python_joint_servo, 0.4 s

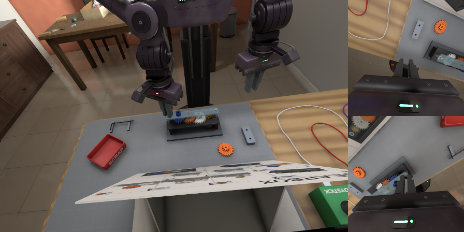R joints 117 24 -130 107 -56 15 -164, 453 -117 113, 0 0 -100, -46 -89 0, 7. L joints 121 38 -126 122 -64 13 -172, 400 156 150, 0 0 -100, 32 -95 0, 14. Torso joints 730. Base. Camera 831 -26 523, -66 -13 -74, -4 99 -14
right.servo_j([2.036, 0.424, -2.275, 1.873, -0.978, 0.264, -2.863])
right.gripper.move(0.007)
left.servo_j([2.118, 0.660, -2.195, 2.131, -1.123, 0.221, -3.001])
left.gripper.move(0.014)
torso.move(0.730)
base.move(0.000, 0.000, 0.000)

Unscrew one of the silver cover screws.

right.servo_j([2.036, 0.424, -2.276, 1.873, -0.979, 0.259, -2.856])
right.gripper.move(0.018)
left.servo_j([2.119, 0.662, -2.194, 2.133, -1.123, 0.221, -3.000])
